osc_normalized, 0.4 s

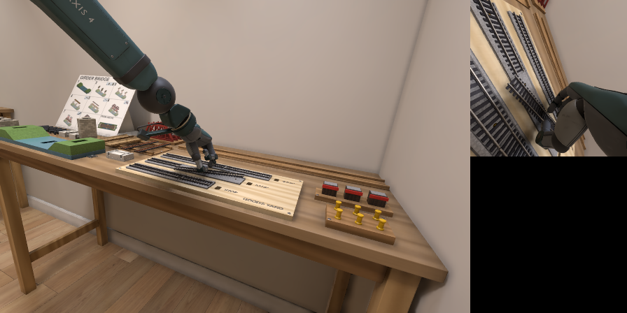R 417 -660 24, -21 -38 -90, 85 -53 3, 10, tips 17 28 106, 18 62 107, 6 45 65. Base. Camera -134 -592 226, 93 -23 -27, -21 -97 8

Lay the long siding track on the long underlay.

[0.000, -0.001, -0.018, 0.000, 0.000, 0.000, 0.92, 0.008, 0.021, 0.008, 0.000, -0.016, 0.008, 0.000, -0.007, 0.058, 0.000, 0.000, 0.000]
